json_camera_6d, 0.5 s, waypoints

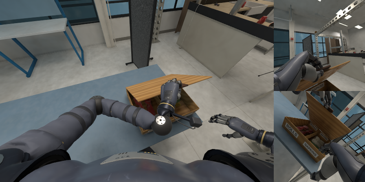R 453 207 509, -16 40 90, -57 -78 24, 79, tips 15 0 124, 21 94 125, 4 94 125, -12 94 122, -28 95 107. L 208 -17 449, 63 -17 76, 11 99 13, 4, tips 15 -38 123, 21 -56 124, 4 -57 124, -13 -57 122, -27 -56 109. Base. Head 0 54. Camera 716, 0 -58 -81
{"right": {"position": [0.453, 0.207, 0.509], "rotation": [-0.803, 0.480, -0.352, -0.574, -0.781, 0.244], "gripper": 0.079, "thumb": [0.015, 0.000, 0.124], "index": [0.021, 0.094, 0.125], "middle": [0.004, 0.094, 0.125], "ring": [-0.012, 0.094, 0.122], "little": [-0.028, 0.095, 0.107]}, "left": {"position": [0.208, -0.017, 0.449], "rotation": [0.772, -0.002, -0.635, 0.107, 0.986, 0.128], "gripper": 0.004, "thumb": [0.015, -0.038, 0.123], "index": [0.021, -0.056, 0.124], "middle": [0.004, -0.057, 0.124], "ring": [-0.013, -0.057, 0.122], "little": [-0.027, -0.056, 0.109]}, "base": [0.000, 0.000, 0.000], "head": [0.000, 0.948]}

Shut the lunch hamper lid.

{"right": {"position": [0.454, 0.206, 0.510], "rotation": [-0.803, 0.480, -0.353, -0.574, -0.781, 0.245], "gripper": 0.079, "thumb": [0.015, 0.000, 0.125], "index": [0.021, 0.093, 0.125], "middle": [0.004, 0.094, 0.125], "ring": [-0.013, 0.095, 0.121], "little": [-0.027, 0.095, 0.106]}, "left": {"position": [0.218, 0.013, 0.463], "rotation": [0.793, 0.063, -0.607, 0.072, 0.978, 0.195], "gripper": 0.000, "thumb": [0.016, -0.052, 0.118], "index": [0.021, -0.050, 0.122], "middle": [0.004, -0.055, 0.123], "ring": [-0.013, -0.055, 0.122], "little": [-0.027, -0.057, 0.109]}, "base": [0.000, 0.000, 0.000], "head": [-0.002, 0.948]}
